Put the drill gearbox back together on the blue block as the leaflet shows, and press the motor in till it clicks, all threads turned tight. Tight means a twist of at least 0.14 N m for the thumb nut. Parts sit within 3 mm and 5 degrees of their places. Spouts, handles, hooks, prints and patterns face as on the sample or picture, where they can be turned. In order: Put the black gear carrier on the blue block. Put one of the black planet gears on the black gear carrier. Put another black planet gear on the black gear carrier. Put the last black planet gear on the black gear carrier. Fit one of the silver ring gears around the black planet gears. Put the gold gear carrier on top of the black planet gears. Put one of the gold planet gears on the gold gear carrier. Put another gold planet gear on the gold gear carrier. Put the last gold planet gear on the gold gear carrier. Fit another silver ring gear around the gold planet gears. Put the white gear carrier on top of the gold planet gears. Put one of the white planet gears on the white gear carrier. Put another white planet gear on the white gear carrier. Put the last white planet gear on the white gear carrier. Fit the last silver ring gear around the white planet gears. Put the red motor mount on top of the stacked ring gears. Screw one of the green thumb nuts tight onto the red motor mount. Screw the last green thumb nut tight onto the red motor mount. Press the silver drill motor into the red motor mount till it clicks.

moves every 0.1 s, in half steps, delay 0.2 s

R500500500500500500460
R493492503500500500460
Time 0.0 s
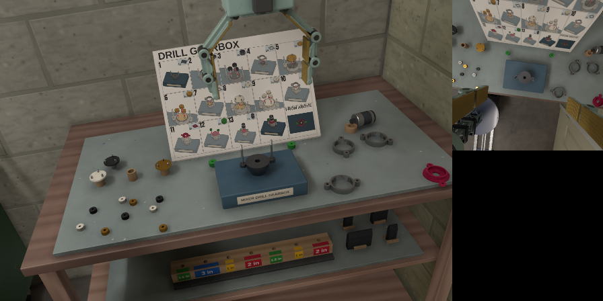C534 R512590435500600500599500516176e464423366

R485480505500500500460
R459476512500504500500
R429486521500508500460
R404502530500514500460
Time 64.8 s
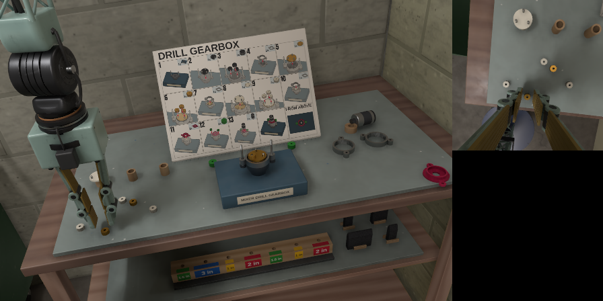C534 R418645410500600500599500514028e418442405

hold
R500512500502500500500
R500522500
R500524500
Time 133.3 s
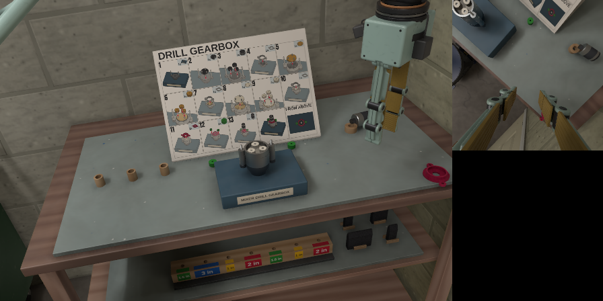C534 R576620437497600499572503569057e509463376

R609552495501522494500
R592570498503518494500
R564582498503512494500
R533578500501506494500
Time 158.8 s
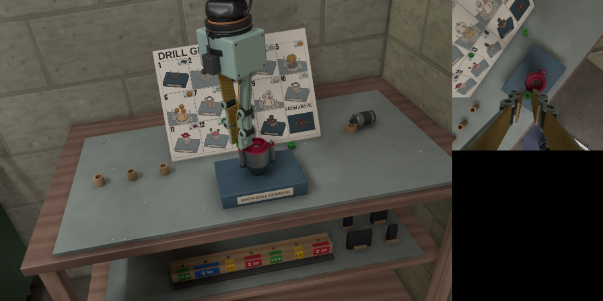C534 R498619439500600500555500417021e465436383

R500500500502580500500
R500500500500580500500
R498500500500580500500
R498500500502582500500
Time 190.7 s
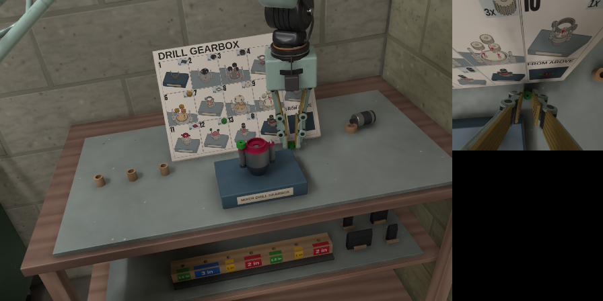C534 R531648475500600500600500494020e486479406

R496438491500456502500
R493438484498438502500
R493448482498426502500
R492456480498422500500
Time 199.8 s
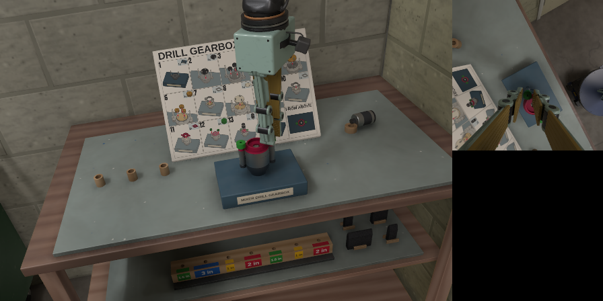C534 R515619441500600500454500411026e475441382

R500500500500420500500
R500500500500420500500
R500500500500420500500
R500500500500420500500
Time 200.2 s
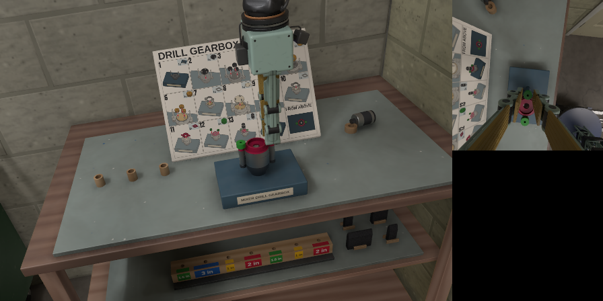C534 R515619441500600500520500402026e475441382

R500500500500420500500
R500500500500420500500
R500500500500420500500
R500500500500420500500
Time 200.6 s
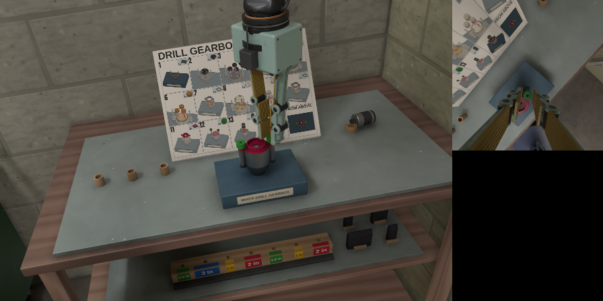C534 R515619441500600500572500431026e475441382

R500500500500420500500
R500500500500418498500
R500500500500420498500
R500500500500420500500
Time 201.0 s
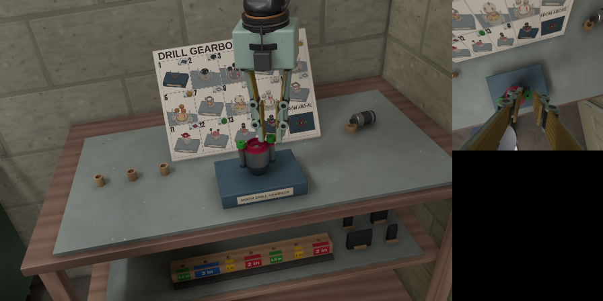C534 R515619442500600500599500484026e475441382

R500500500500420500500
R500500500500418500500
R498500500500420500500
R500500500500420500500
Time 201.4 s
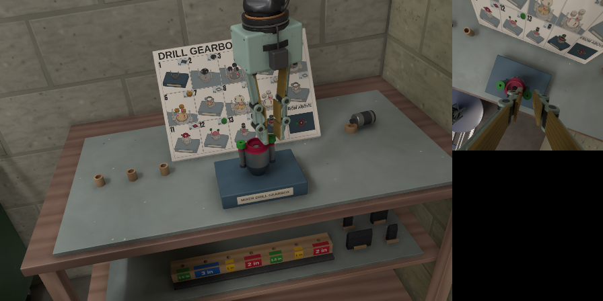C534 R515619441500600500590500544026e475441382

R500500500500420500500
R500500500500420500500
R500500500500420500500
R500500500500420500500
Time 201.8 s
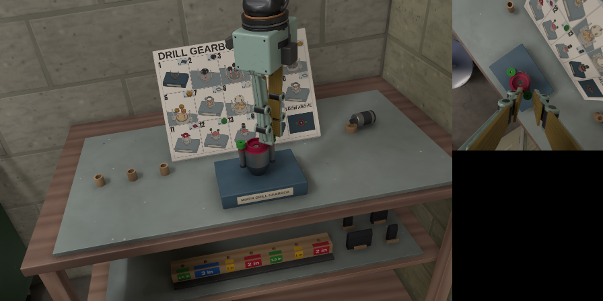C534 R515619441500600500555500583026e475441382

R500500500500420500500
R500500500500418500500
R500500500500420500486
R500500500500440500500
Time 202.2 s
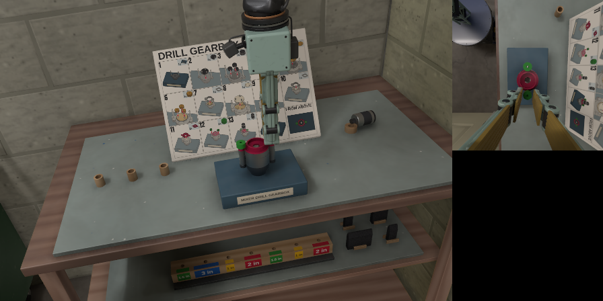C534 R515619441500600500490500600026e475441383

R500500500500474500500
hold
hold
R500500500500522500500
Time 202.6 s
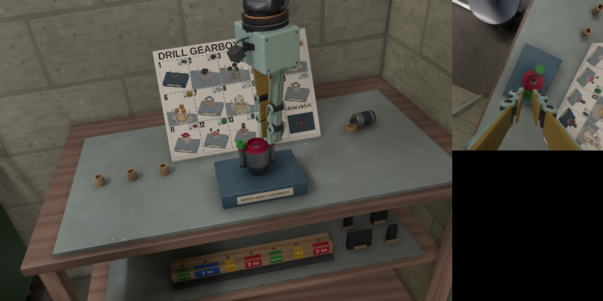C534 R515619441500600500457500590019e475441383

R500500500500554500490
R500500500500574500500
R500500500500580500500
R500500500500580500500
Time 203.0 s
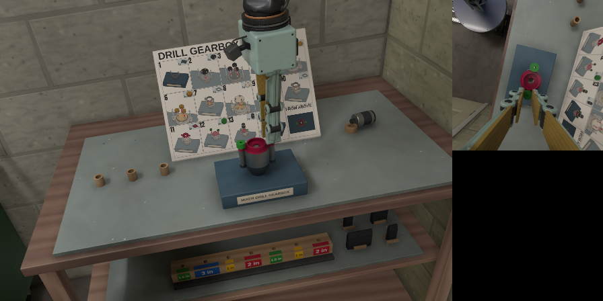C534 R515619441500600500475500597019e475441383

R500500500500582500500
R500500500500580500500
R500500500500580500500
R500500500500580500500
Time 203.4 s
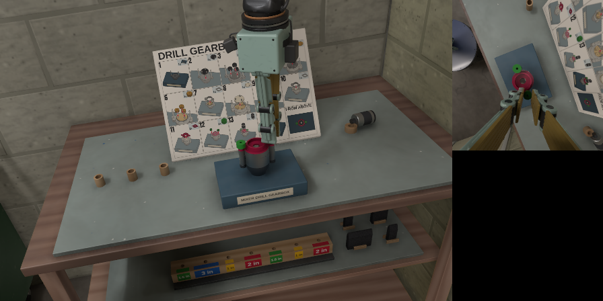C534 R515619441500600500541500591019e475441382

R500500500500580500500
R500500500500582500500
R500500500500582500500
R500500500500580502500
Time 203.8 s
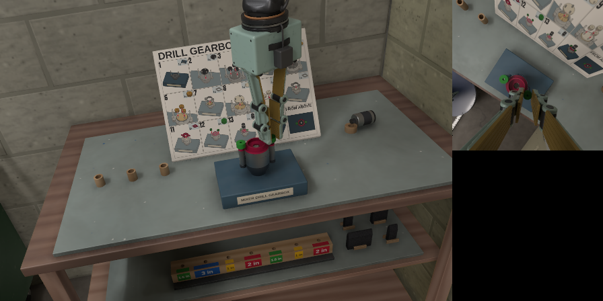C534 R515619441500600500586500551019e475441382

R500500500500580502500
R500500500500580500500
R500500500500580500500
R500500500500580500500
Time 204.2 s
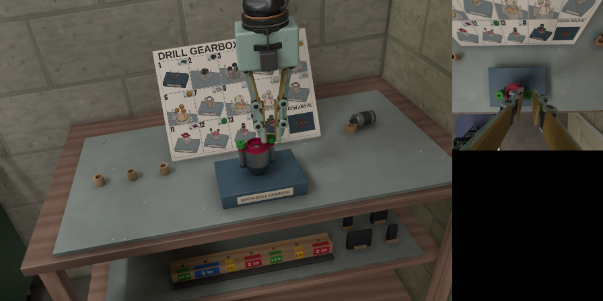C534 R515619441500600500600500493019e475441383

R500500500500580500500
R500500500500580500500
R500500500500580500500
R500500500500582500500
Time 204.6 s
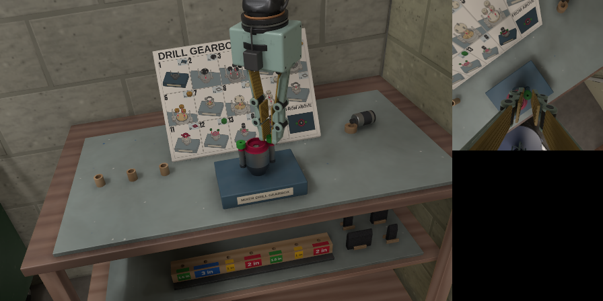C534 R515619441500600500578500437019e475441383

R500500500502582500500
R500500500502580500500
R500500500500580500500
R500500500500580502500
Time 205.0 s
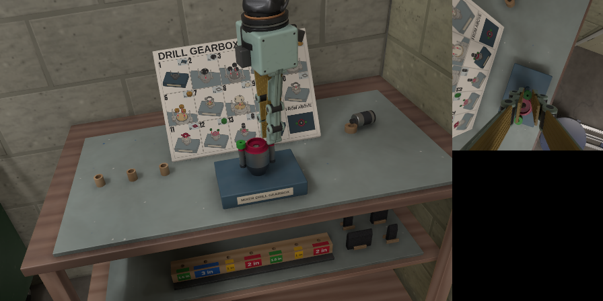C534 R515619441500600500535500406019e475441383

R500500500500580500500
R500500500500580500500
R500500500500582500500
R500500500500582500500
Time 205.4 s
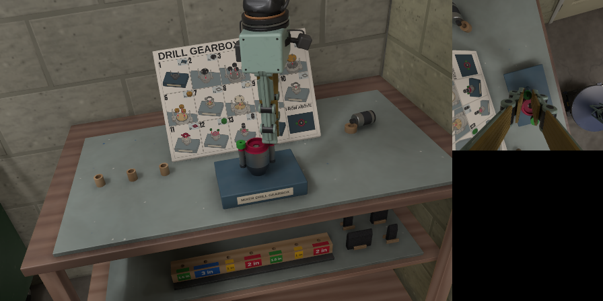C534 R515619441500600500469500405019e475441383

R500500500502580500500
R500500500502580500500
R500500500500580500500
R500500502500580500500
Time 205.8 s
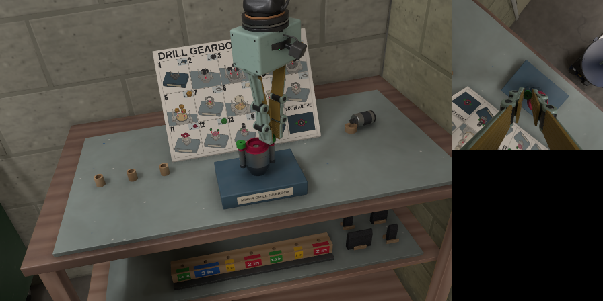C534 R515619441500600500420500440019e475441383

R500500500500580500500
R500500500500580500500
R500500500500582500500
R500500502500572500510
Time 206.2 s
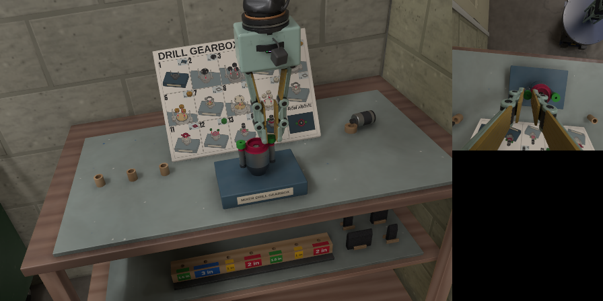C534 R515619441500600500401500489019e475441383

R500500502500540500507
hold
hold
hold
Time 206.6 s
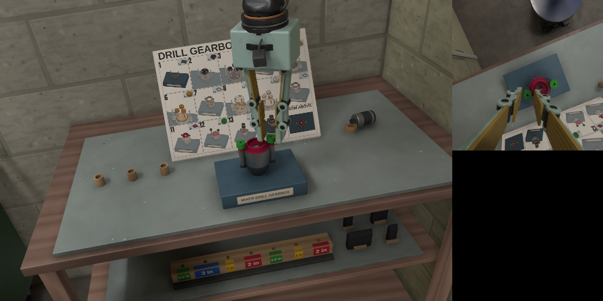C534 R515619442500600500407500536029e475441383

hold
R500500498500466500500
R500500500500434500500
R500500500500420500500
R500500500500418500500
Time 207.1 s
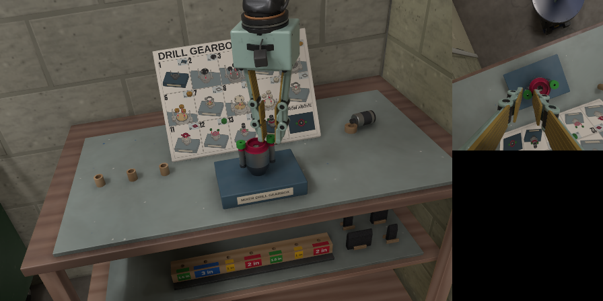C534 R515619441500600500404500528026e475441383

R500500500500418500500
R500500500500420500500
R500500500500420500500
R500500500500420500500
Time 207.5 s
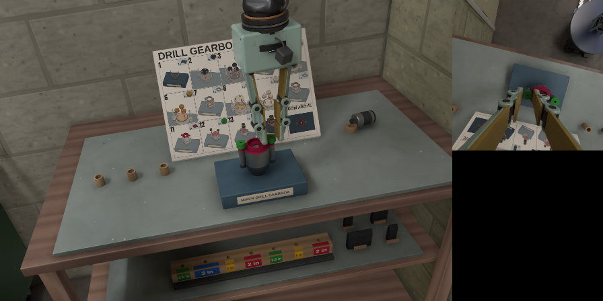C534 R515619441500600500405500468026e475441383

R500500500500420500500
R500500500500420500500
R500500500500420500500
R500500500500420500500
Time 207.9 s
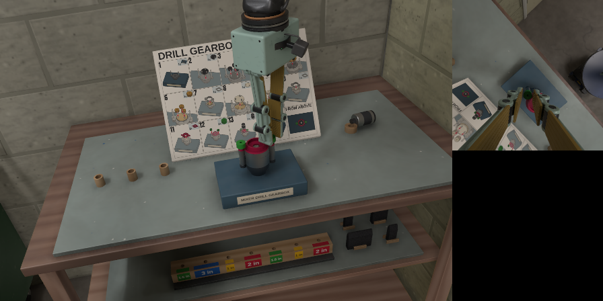C534 R515619441500600500435500424026e475441383

R500500500500418500500
R500500500500418500500
R500500500500420500500
R500500500500420500500
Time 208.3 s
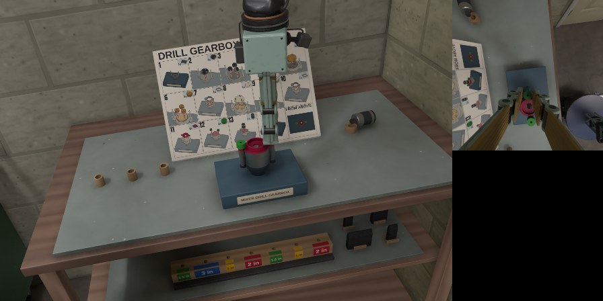C534 R515619441500600500498500400026e475441383

R500500500500420500500
R500500500500420500500
R500500500500420500500
R500500500500420500500
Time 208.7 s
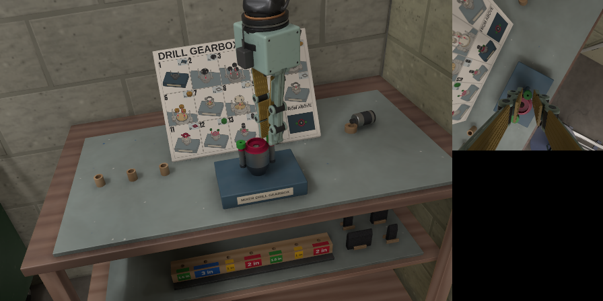C534 R515619441500600500555500416026e475441383

R500500500500420500500
R500500500500420500500
R500500500500420500500
R500500500500420500500
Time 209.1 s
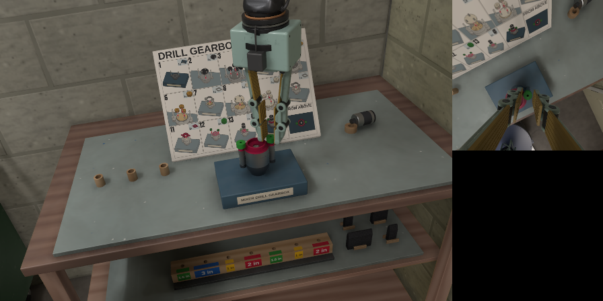C534 R515619441500600500593500463026e475441383

R500500500500420500500
R500500500500420500500
R500500500500418500500
R500500500500418500500
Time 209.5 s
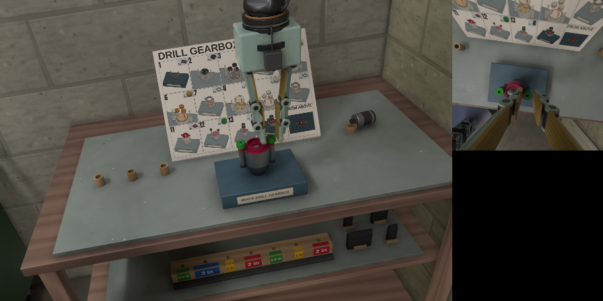C534 R515619442500600500598500522026e475441383

R500500500500420500500
R500500500500420500500
R500500500502420500500
R500500500502420500500
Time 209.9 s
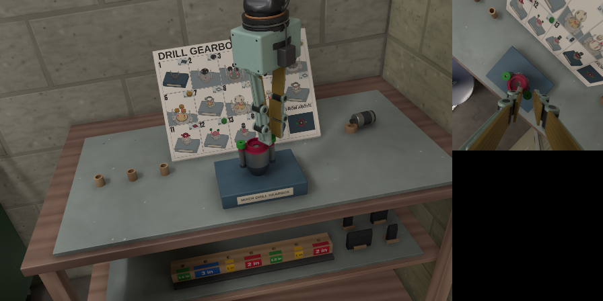C534 R515619442500600500567500574026e475441383

R500500498500420500500
R500500500500418498500
R500500500500420500500
R500500500500420500486
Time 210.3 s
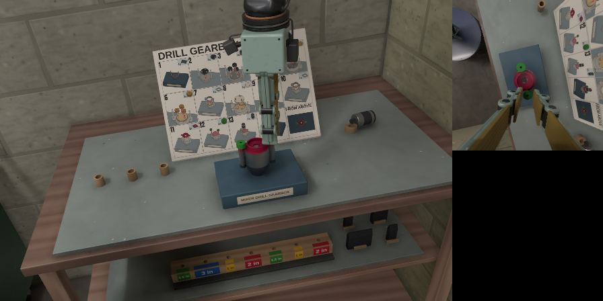C534 R515619441500600500521500598026e475441383

R500500500500442500500
R498500500500474500500
R500500500500494500500
hold
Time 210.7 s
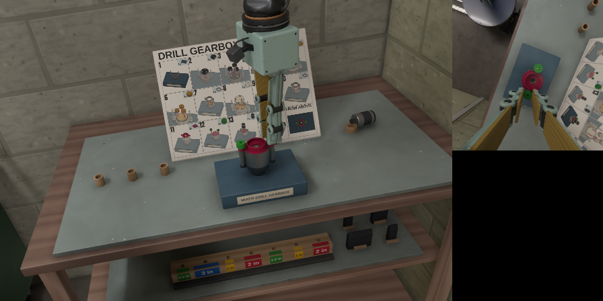C534 R515620441500600500459500591020e475441383

R500500500500522500500
R500500500500554500490
R500500500500576500500
R500500500500582500500
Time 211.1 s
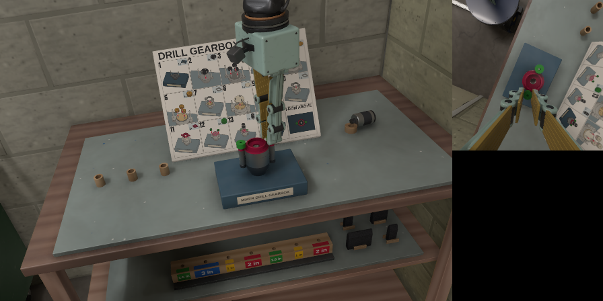C534 R515620441500600500462500593019e475441383

R500500500500580500500
R500500500500580500500
R500500500500580500500
R500500500500580500500
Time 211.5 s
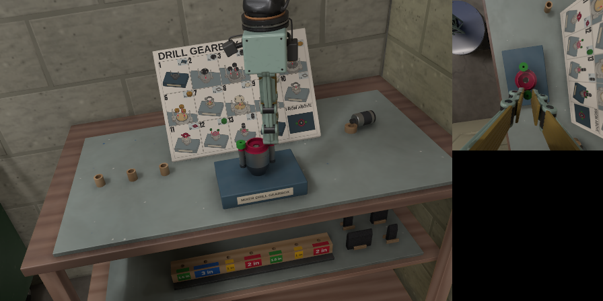C534 R515620441500600500512500599019e475441383

R500500500500580500500
R500500500500582500500
R500500500500582500500
R500500500500580500500
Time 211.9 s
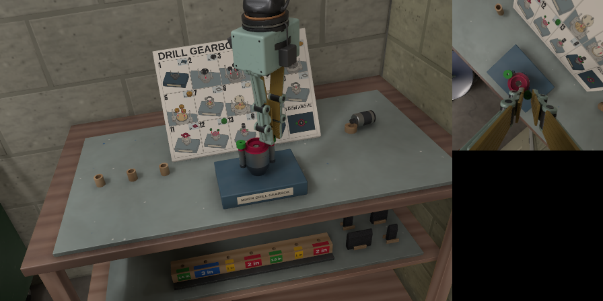C534 R515620441500600500572500570019e475441383

R500500500500580500500
R500500500500580500500
R500500500500580500500
R500500500500580500500
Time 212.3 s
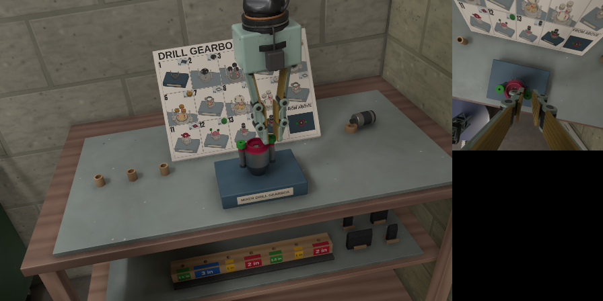C534 R515620441500600500599500516019e475441383

R500500500500582500500
R500500500500580500500
R500500500500580500500
R500500500500580500500
